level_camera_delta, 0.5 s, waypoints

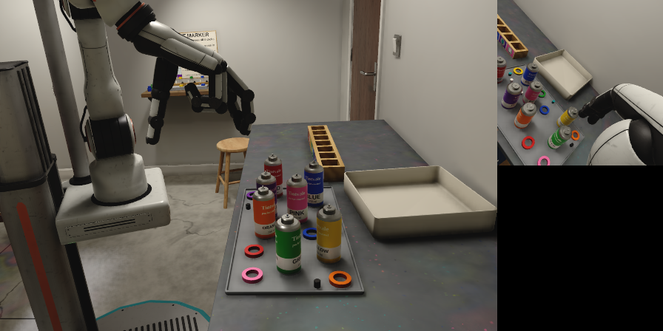R -102 190 693, 0 100 1, 96 0 27, 136, tips 21 -16 175, 34 148 177, 9 149 178, -14 57 95, -30 55 85. Base. Camera 517, -2 36 93, 100 6 0

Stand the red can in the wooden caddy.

R500497505499500500500t500500500i500500500m500500500r500500500l500500499 B514602501
